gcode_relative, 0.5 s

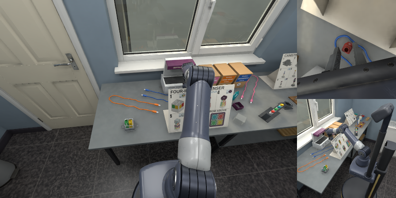R 610 -233 98, -25 -24 -94, -67 74 -1, 30. Base. Head -6 49. Camera 20 145 774, 66 -7 -75, -10 -99 0

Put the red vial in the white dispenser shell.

G91 G1 X0.0 Y-1.0 Z-1.8 A0.0 B0.0 C0.0 S0.4
